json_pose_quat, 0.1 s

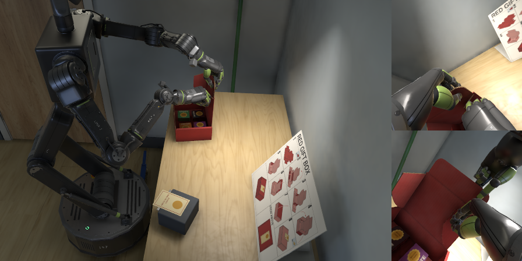R 552 -67 960, 53 19 -83, 79 25 56, 0, tips 15 41 124, 24 50 125, 6 48 124, -10 41 61, -22 41 55. L 584 -73 1056, 7 -1 -100, -100 1 -7, 0, tips 14 -41 122, 24 -52 126, 1 -52 124, -10 -43 56, -22 -42 51. Base. Camera 360 -1264 1888, 9 74 -67, 99 -11 2
{"right": {"position": [0.552, -0.067, 0.960], "rotation": [0.164, 0.564, 0.772, 0.242], "gripper": 0.000, "thumb": [0.015, 0.041, 0.124], "index": [0.024, 0.050, 0.125], "middle": [0.006, 0.048, 0.124], "ring": [-0.010, 0.041, 0.061], "little": [-0.022, 0.041, 0.055]}, "left": {"position": [0.584, -0.073, 1.056], "rotation": [0.022, -0.701, 0.712, -0.030], "gripper": 0.000, "thumb": [0.014, -0.041, 0.122], "index": [0.024, -0.052, 0.126], "middle": [0.001, -0.052, 0.124], "ring": [-0.010, -0.043, 0.056], "little": [-0.022, -0.042, 0.051]}, "base": [0.000, 0.000, 0.000]}

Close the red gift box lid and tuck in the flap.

{"right": {"position": [0.539, -0.089, 0.959], "rotation": [0.135, 0.504, 0.822, 0.230], "thumb": [0.015, 0.044, 0.123], "index": [0.023, 0.049, 0.125], "ring": [-0.011, 0.041, 0.061], "little": [-0.021, 0.041, 0.055]}, "left": {"position": [0.583, -0.072, 1.041], "rotation": [0.017, -0.702, 0.711, -0.020], "thumb": [0.019, -0.067, 0.109], "index": [0.020, -0.036, 0.118], "middle": [0.005, -0.039, 0.117], "ring": [-0.010, -0.042, 0.056], "little": [-0.021, -0.042, 0.051]}}
